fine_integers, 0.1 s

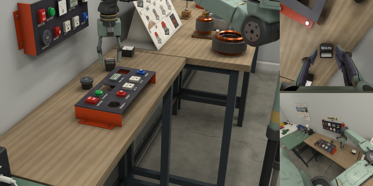R 730 210 49, 1 0 -100, 79 61 1, 55. Camera -55 1325 578, 45 -77 -45, -86 -51 0
73025,21038,4944,13795,28164,55,5497

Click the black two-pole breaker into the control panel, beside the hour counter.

73023,21040,4584,13796,28152,78,2801
